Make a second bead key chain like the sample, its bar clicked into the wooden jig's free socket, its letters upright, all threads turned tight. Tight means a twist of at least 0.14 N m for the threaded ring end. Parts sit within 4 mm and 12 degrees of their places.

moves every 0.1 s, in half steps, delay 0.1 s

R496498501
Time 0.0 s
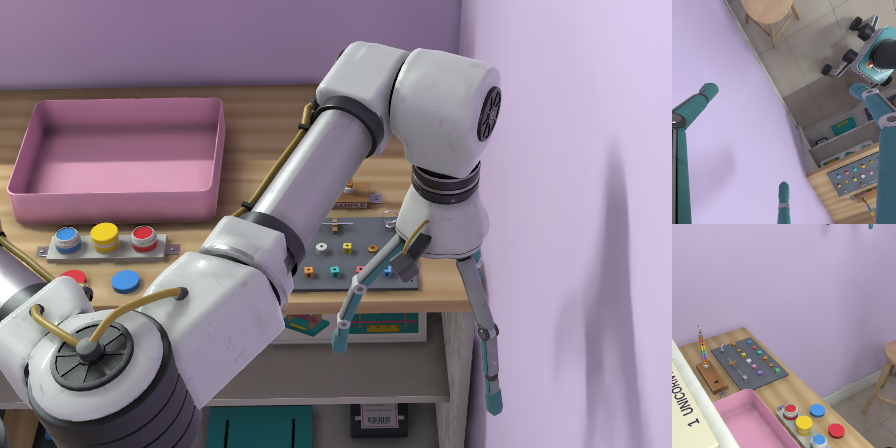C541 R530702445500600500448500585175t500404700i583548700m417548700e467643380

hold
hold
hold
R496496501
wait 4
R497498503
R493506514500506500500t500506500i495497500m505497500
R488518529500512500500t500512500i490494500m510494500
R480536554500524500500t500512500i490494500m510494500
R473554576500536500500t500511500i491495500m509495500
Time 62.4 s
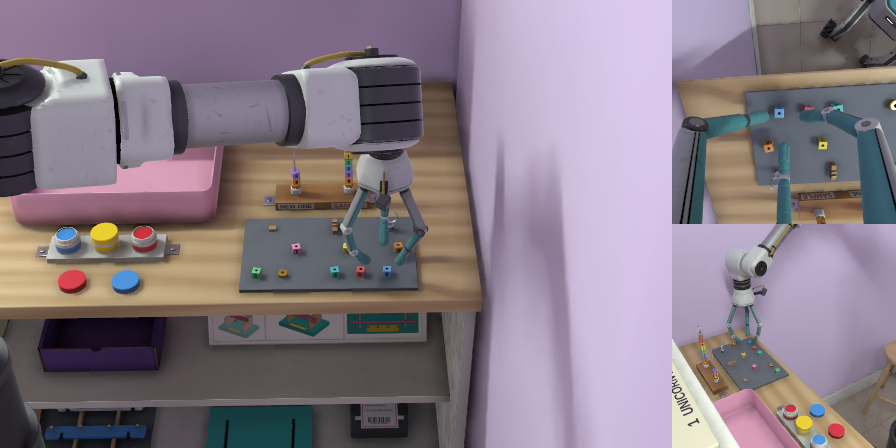C541 R522791574499600500417500555045t500471700i525515699m476514699e514666498

R498498498500500498500
R498498500
hold
Rt500503500i498499500m502499500
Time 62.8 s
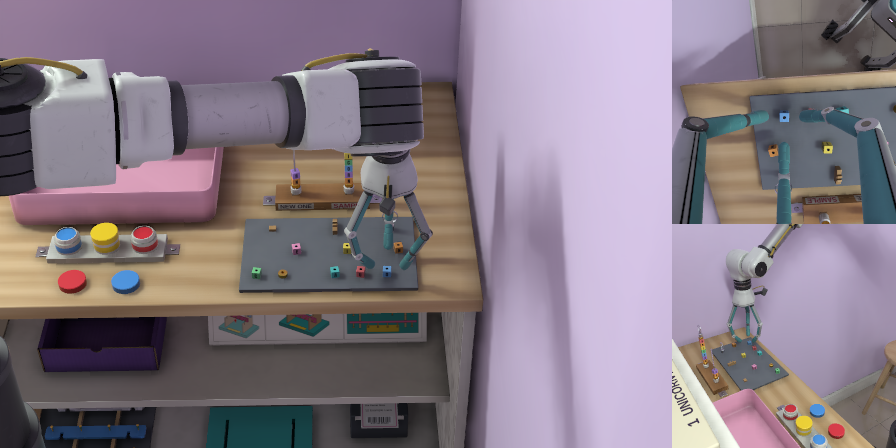C541 R523792573500600500417500555045t500471700i525515699m476514699e514666497

R496506500t500509500i493496500m507496500
R496514500t500512500i490494500m510494500
R496522500500498500500t500512500i490494500m510494500
R498524500t500503499i497498499m503498499
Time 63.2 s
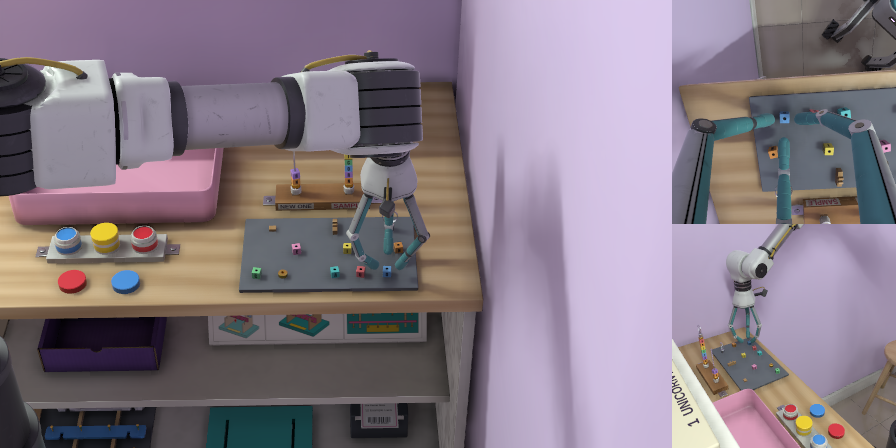C541 R523793573500600500417500555026t500482700i517510699m483510699e514667498

R496520500t500503499i497498499m503498499
R496514500t500502500i497498500m502499500
Ri498499500m502499500
Rt500501500
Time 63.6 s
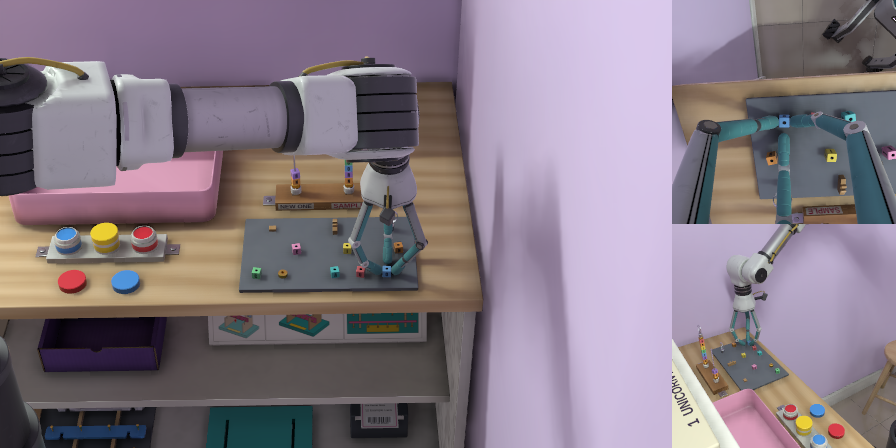C541 R523796573500600500416500555017t500486699i513508699m487507699e513670499

Rt500502500i498499500m502499500
hold
hold
Rt500502499i498498499
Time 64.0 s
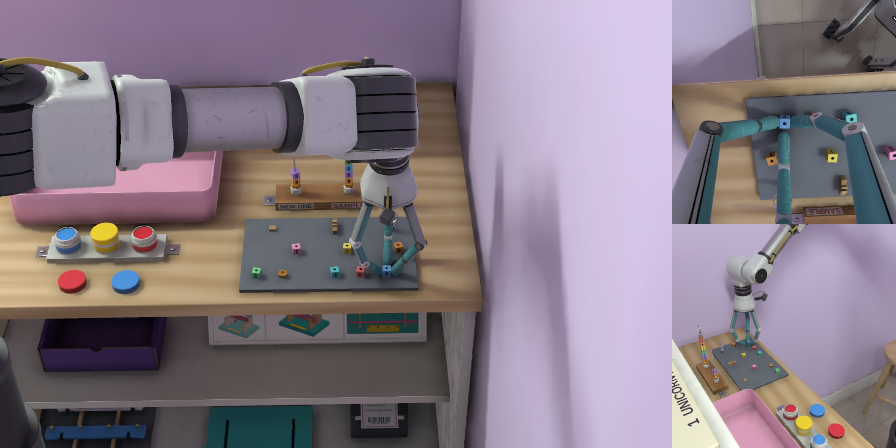C541 R523797573500600500416500555014t500487700i512508699m489506699e513670499

R498494500t500503499m501499500
R498476500t500502499
R496456502
R482434518
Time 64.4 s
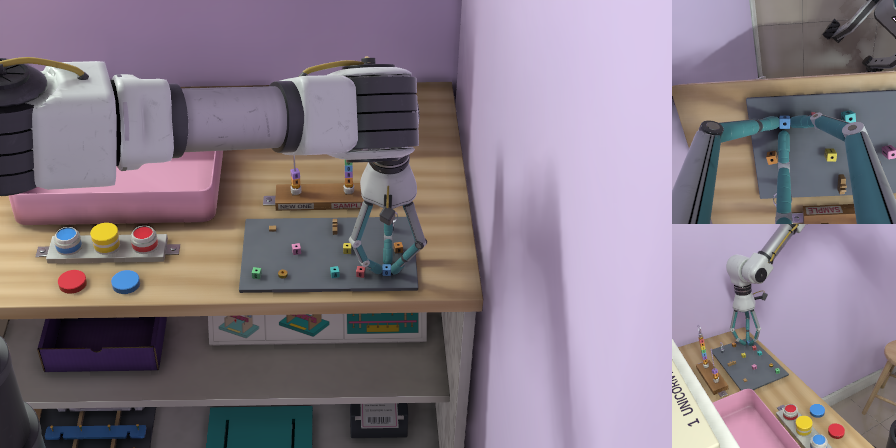C541 R523795573500600500416500555012t500488699i512508699m490505699e513670499

R465422540500498500500i498497500e502460518
R441414574e490460547
R419410601500496500500i498497499e477460572
R408408616500496500500e468468585
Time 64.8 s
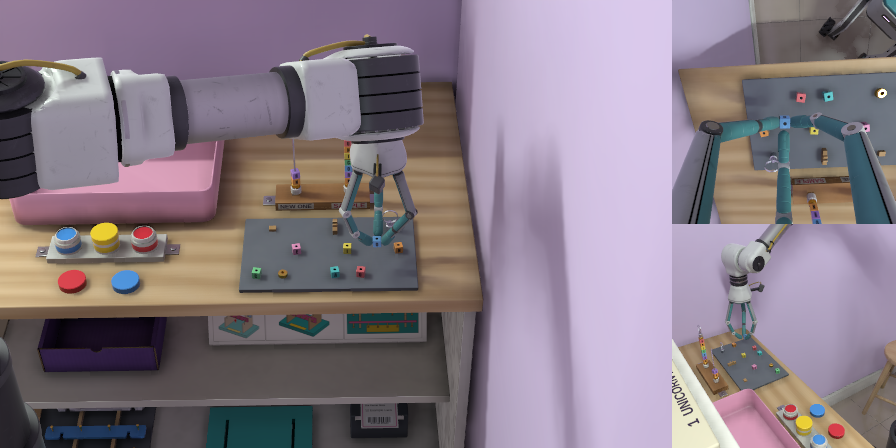C541 R518784580500600500416500554012t500488699i512508700m490505699e514664500

R401406623500494500500e456466595
R401408623t500502500
R401408623500496500500
R401420623500496500500
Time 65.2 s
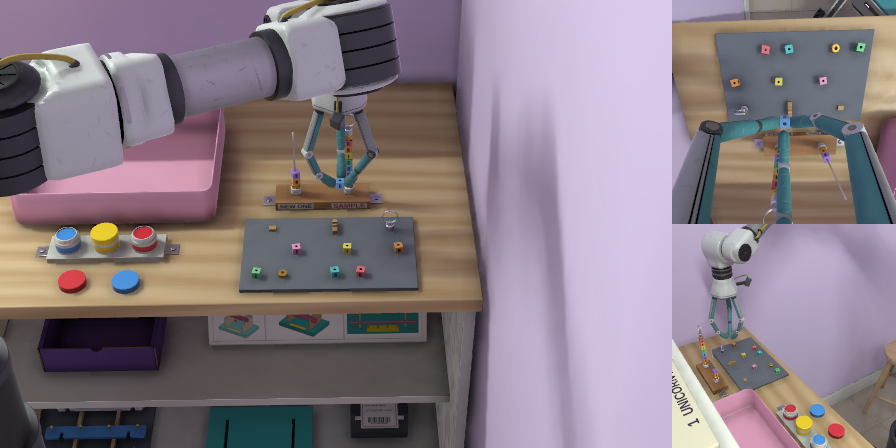C541 R503770599500600500414500552012t500487699i512507699m490505699e508658514

R403434617500496500500e428488598
R418458599e429496590
R437478575t500501500i499498500m500501500
R460492546m499501500
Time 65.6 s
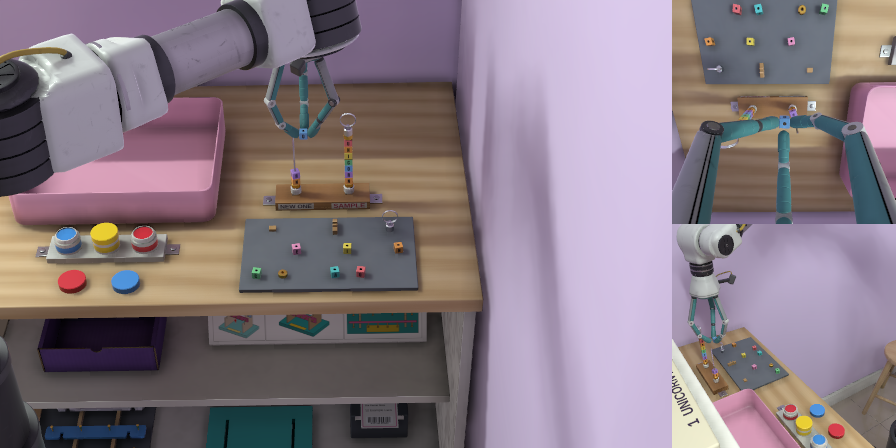C541 R489760617500600500414500550012t500487700i512507699m490505699e497655529

hold
hold
hold
hold
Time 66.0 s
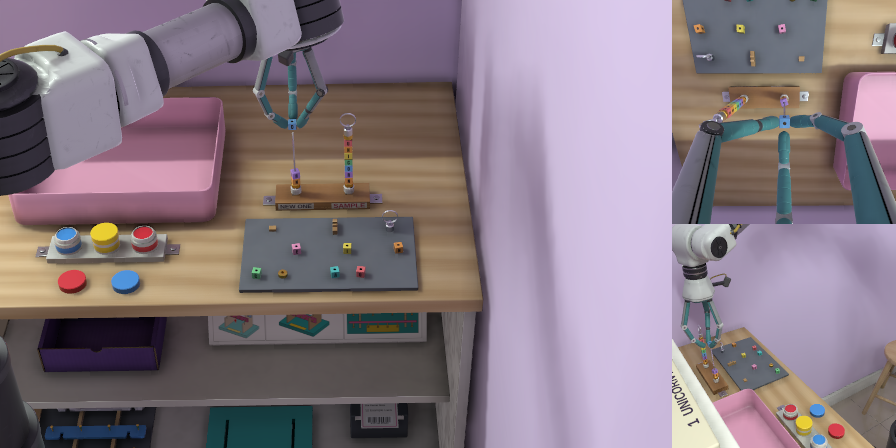C541 R486760621500600500413500550013t500487700i512507700m490506699e493656534

R496498500500498500500
R496498500500496500500
R496498500500494500500
R496498500500494500500
R496498500500492500500i499499499
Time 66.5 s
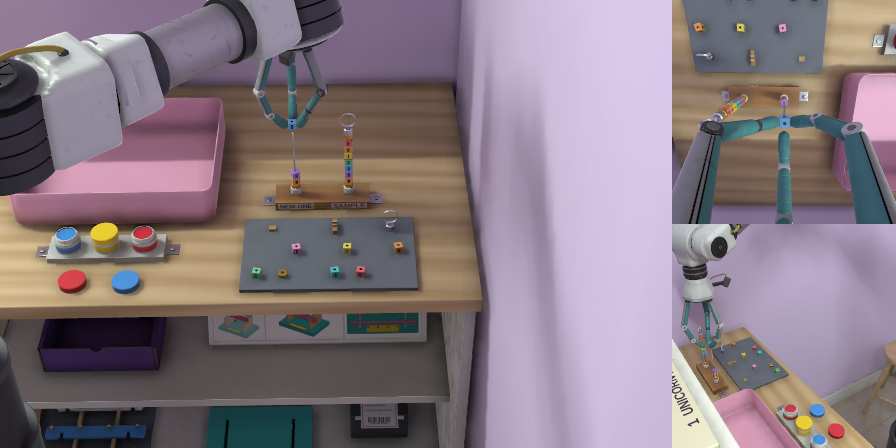C541 R486760621500600500413500549013t500487700i512507700m490506699e493656534

hold
R496498500500492500500
hold
R498498498500492500500
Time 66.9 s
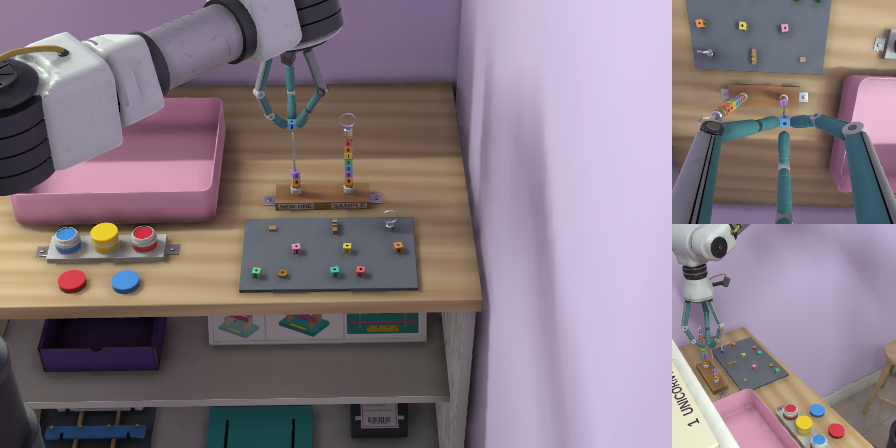C541 R486760621500600500411500546014t500487700i512508699m490506699e493656535

R498498498500494500500
R498498498500492500500
hold
R496500500500494500500i499498500
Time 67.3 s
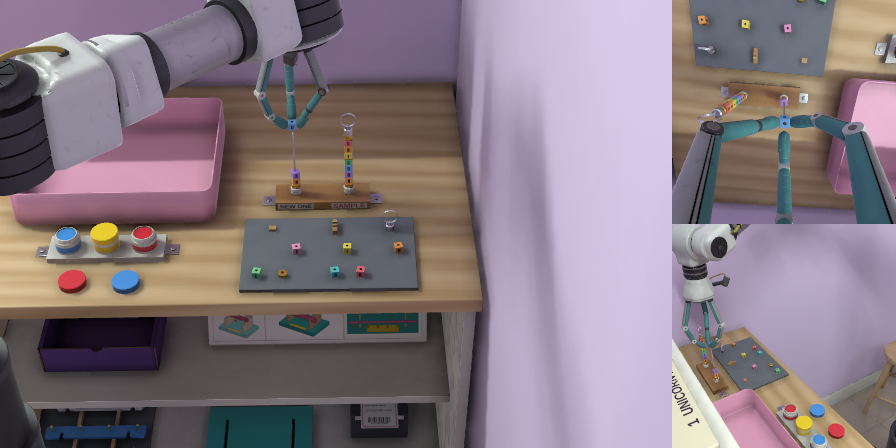C541 R486760621499600500409499542014t500487700i512508699m490506699e493656534

R496500500500494500500
R496500500500492500500
hold
R498498500500494498500
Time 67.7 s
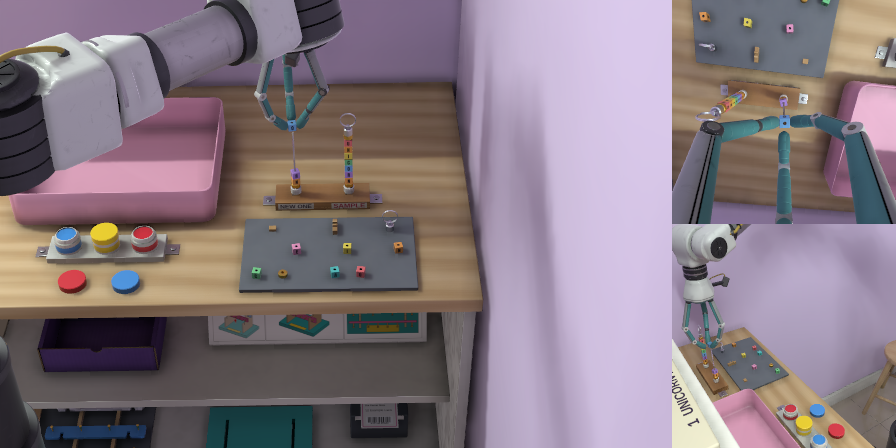C541 R486761621499600500408499539014t500487700i512507700m490506699e493657534

R498498500500494498500
R496498500500492500500
R496498500500492500500
R496498498500492500500
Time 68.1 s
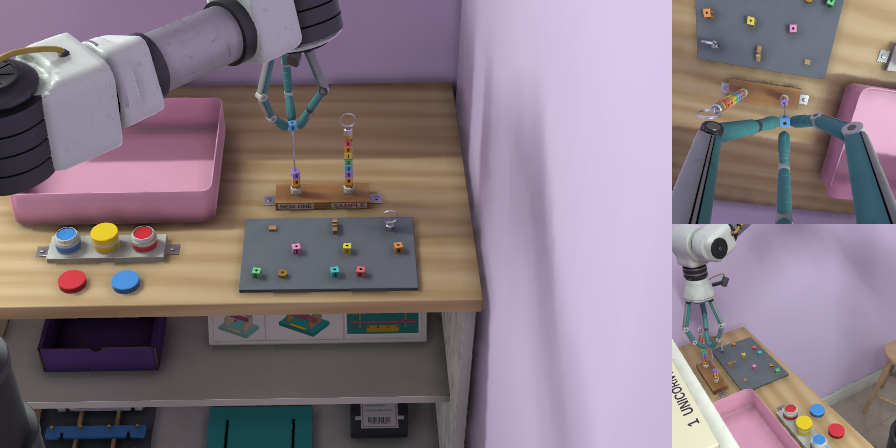C541 R486761621500600500407500536014t500487700i512507700m490506699e493657534

R496498498500494500500
R496498498500494500500
R496498500500494500500
R498498500500492500500
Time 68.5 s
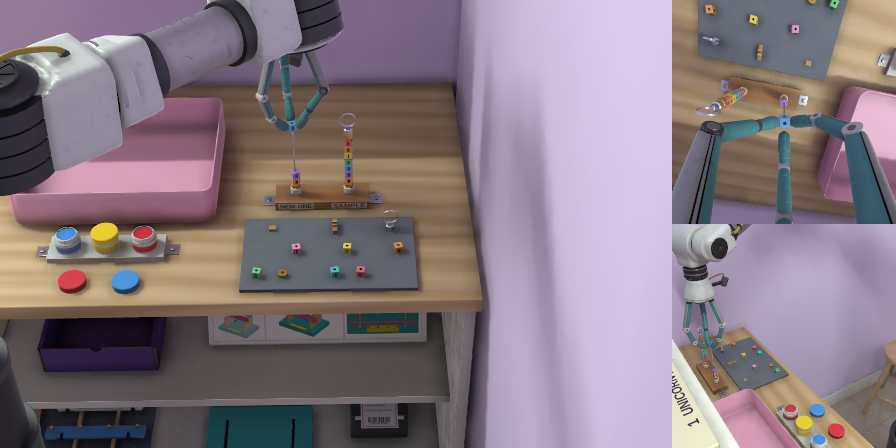C541 R486761621499600500405499532014t500487700i512507700m490506699e493657534

R498498500i498499499
R498498500500494500500
R496498500500494500500
R496498500500492500500
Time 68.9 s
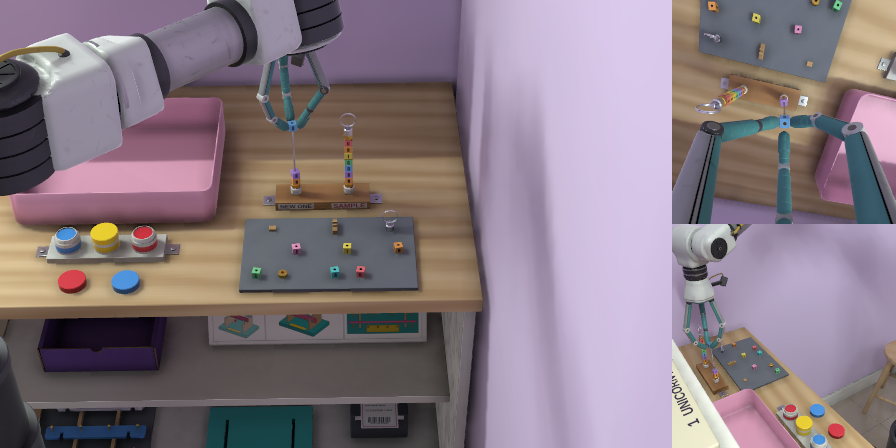C541 R486761621499600500404499528013t500487700i512508699m490506699e493657534

R496500500500492500500
R496500498500492500500
R496498498500494500500
R496498498500494500500
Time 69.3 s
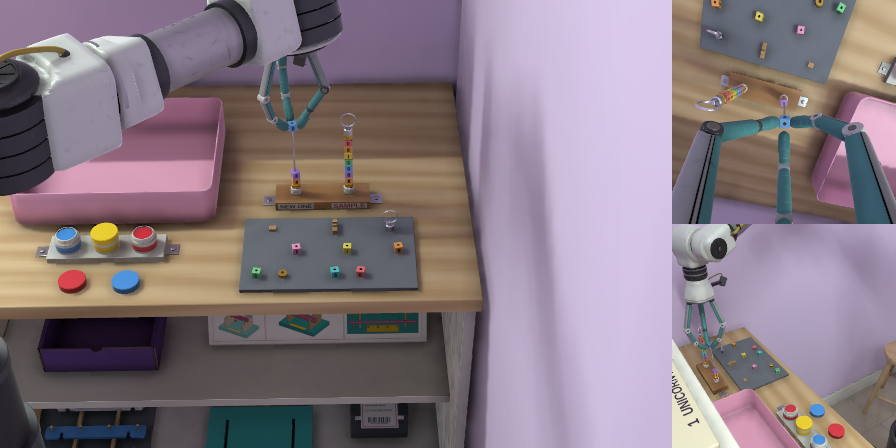C541 R486761621499600500403499524013t500487700i512508699m490506699e493658534

R496498500500494500500
R496498500500494500500
R496498500500494500500
R496498500500492500500
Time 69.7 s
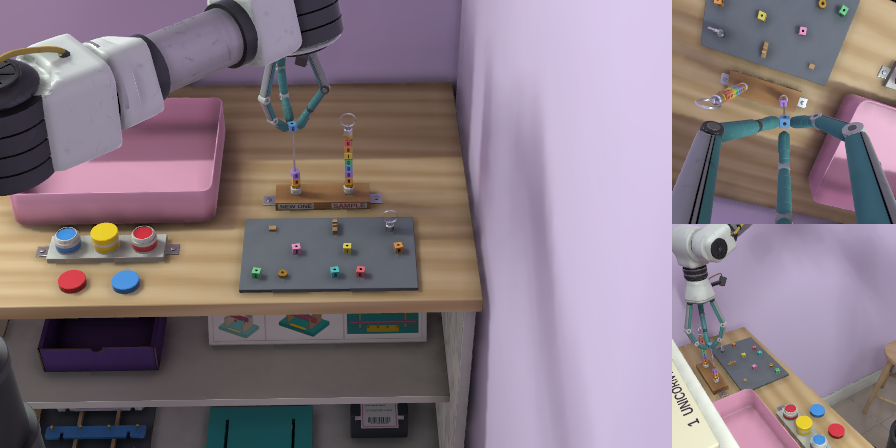C541 R486761621499600500402499521013t500487700i512508699m490506699e493658534

R496500500
R498506500500494500500i500498500
R498514500
R498528500e489516511
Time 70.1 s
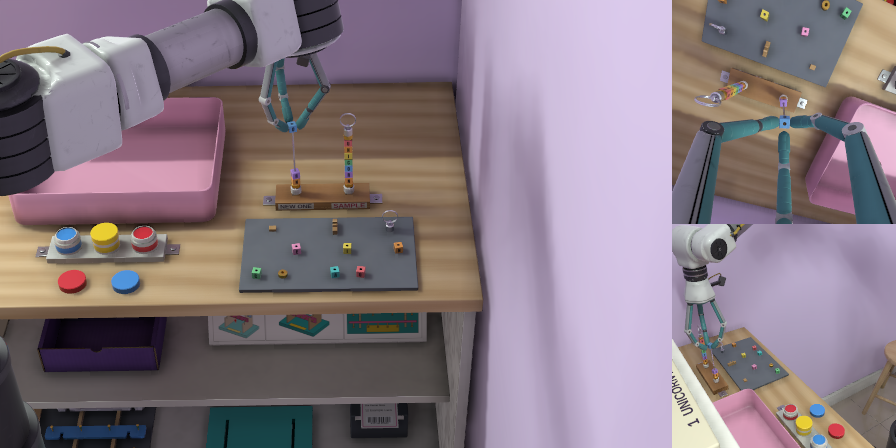C541 R485761621499600500402499518013t500487700i512508699m490506699e493658534

R496546500
R496574500
R496596500500500498500
R496596498i498499499
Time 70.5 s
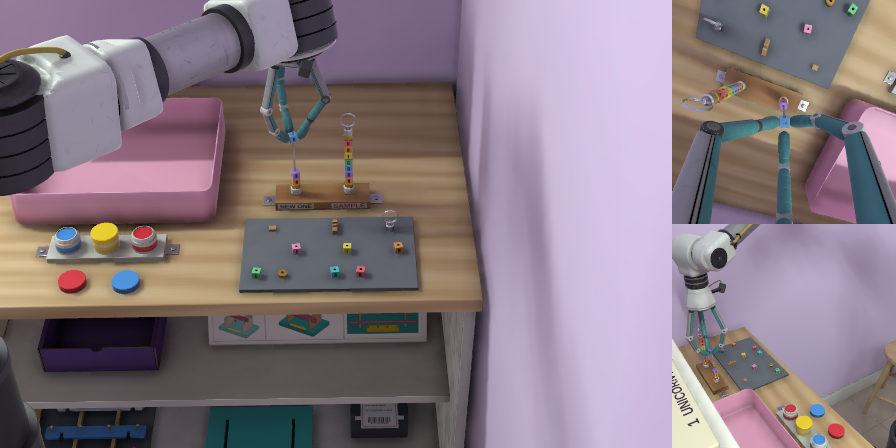C541 R485768621499600500401499517014t500487700i513507700m490506699e491662536

R496578498
R498546498
hold
hold
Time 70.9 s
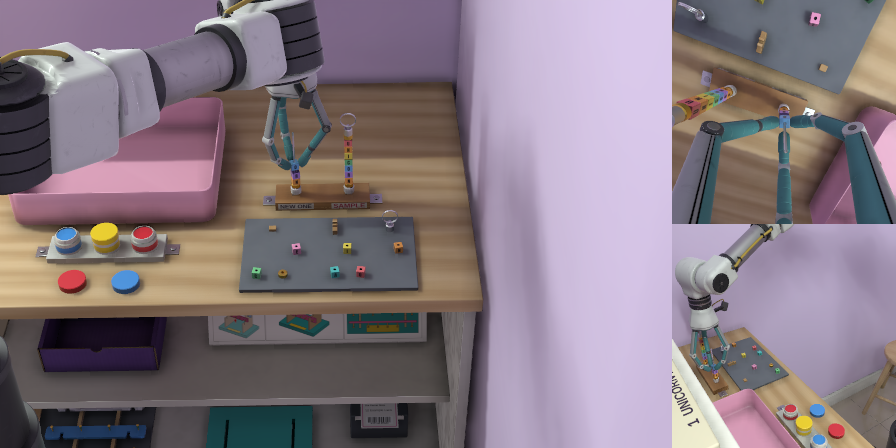C541 R485782621499600499401499517013t500487700i512508699m490506699e487671537

Ri499498500
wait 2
Rt500501500i500499500
R498500500t500501500i500500499
Rt500499500i501501500m499501500
Rt500498500i502501500m498501500
